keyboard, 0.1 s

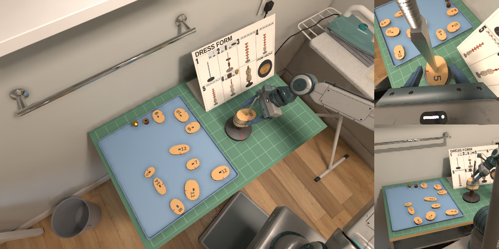R 243 735 351, -61 79 -9, -16 -1 99, 70. Camera 893, 1 92 38, 100 -1 0

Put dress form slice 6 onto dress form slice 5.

> r11
